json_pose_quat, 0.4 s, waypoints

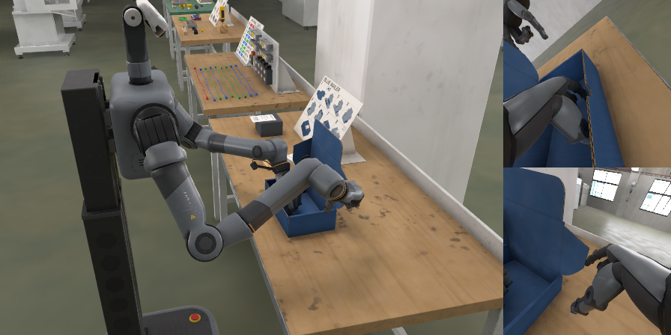R 588 -233 157, 3 44 -90, 97 20 13, 52, tips 17 -1 124, 28 93 125, 6 44 75, -13 40 67. L 487 -23 19, 0 -1 -100, -28 96 -1, 43, tips 17 -4 123, 27 -85 125, 6 -44 75, -13 -40 67. Base. Camera 44 -1319 907, 21 86 -46, 97 -24 -1
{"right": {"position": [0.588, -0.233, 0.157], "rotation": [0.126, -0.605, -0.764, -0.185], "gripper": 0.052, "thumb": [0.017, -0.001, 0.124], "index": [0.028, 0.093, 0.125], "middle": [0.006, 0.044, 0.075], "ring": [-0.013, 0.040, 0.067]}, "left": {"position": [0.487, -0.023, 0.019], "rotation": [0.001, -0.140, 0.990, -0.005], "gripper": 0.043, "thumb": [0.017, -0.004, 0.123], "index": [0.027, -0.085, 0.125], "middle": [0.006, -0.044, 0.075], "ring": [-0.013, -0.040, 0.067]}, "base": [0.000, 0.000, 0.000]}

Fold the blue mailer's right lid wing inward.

{"right": {"position": [0.591, -0.217, 0.156], "index": [0.028, 0.092, 0.125], "middle": [0.006, 0.044, 0.074]}, "left": {"position": [0.487, -0.019, 0.003], "rotation": [-0.001, -0.141, 0.990, -0.012], "gripper": 0.024, "thumb": [0.017, -0.019, 0.124], "index": [0.026, -0.071, 0.124], "middle": [0.006, -0.044, 0.072], "ring": [-0.013, -0.040, 0.064]}}
